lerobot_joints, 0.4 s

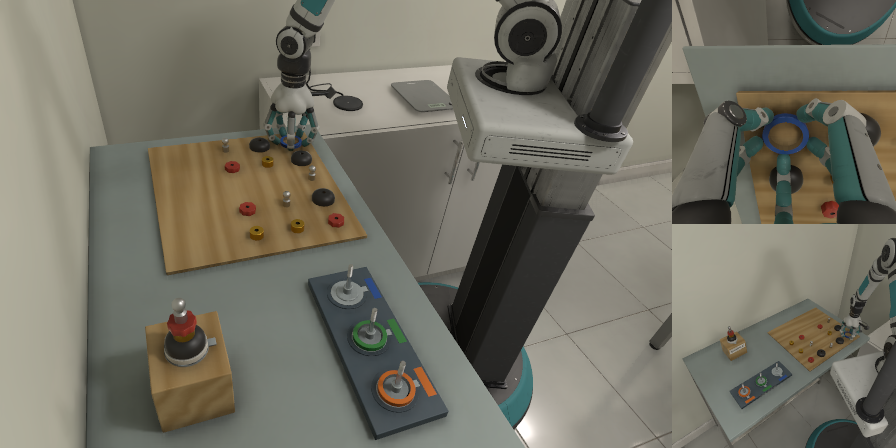R joints 14 41 113 -1 25 -72, 525 -114 24, 1 -1 -100, 52 85 0, 55, tips 0 -33 147, 35 -11 147, 22 30 147, -22 29 147, -33 -11 148. Torso joints 777. Base. Camera 410 992 668, -2 -77 -64, -100 -5 8
{"j1.pos": 13.6, "j2.pos": 41.4, "j3.pos": 112.6, "j4.pos": -0.7, "j5.pos": 25.2, "j6.pos": -71.7, "grip.pos": 35, "thumb_x.pos": 0.0, "thumb_y.pos": -33.1, "thumb_z.pos": 147.1, "index_x.pos": 34.9, "index_y.pos": -10.7, "index_z.pos": 146.6, "middle_x.pos": 22.4, "middle_y.pos": 29.8, "middle_z.pos": 146.6, "ring_x.pos": -21.7, "ring_y.pos": 29.1, "ring_z.pos": 146.6, "little_x.pos": -33.3, "little_y.pos": -11.3, "little_z.pos": 147.6, "t1.pos": 776.7, "forward.pos": 0.0, "left.pos": 0.0, "turn_left.pos": 0.0}

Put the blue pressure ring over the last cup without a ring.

{"j1.pos": 13.7, "j2.pos": 41.1, "j3.pos": 112.7, "j4.pos": 0.1, "j5.pos": 26.1, "j6.pos": -73.0, "grip.pos": 35, "thumb_x.pos": 0.0, "thumb_y.pos": -33.3, "thumb_z.pos": 146.9, "index_x.pos": 34.4, "index_y.pos": -11.1, "index_z.pos": 147.0, "middle_x.pos": 22.2, "middle_y.pos": 30.3, "middle_z.pos": 147.0, "ring_x.pos": -21.7, "ring_y.pos": 29.0, "ring_z.pos": 146.5, "little_x.pos": -26.5, "little_y.pos": -8.3, "little_z.pos": 146.5, "t1.pos": 776.3, "forward.pos": -0.1, "left.pos": 0.2, "turn_left.pos": 0.0}
